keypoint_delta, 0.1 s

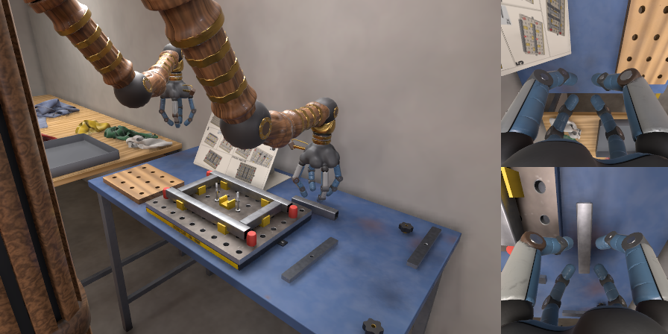R 231 527 1017, 0 100 0, 99 0 12, 60, tips 0 -40 179, 40 0 179, 1 40 179, -40 0 179. L -308 396 1414, 0 100 0, 5 0 -100, 42, tips 0 31 179, 31 0 179, 0 -30 179, -31 0 179. Base. Camera 1454, 0 39 92, 100 -1 0

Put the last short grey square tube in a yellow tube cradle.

R499518501504500500495500499i500500501m500501500r500500500 L500500500501500495500500504t500500500i500500500m500500500r500500500 B500500500
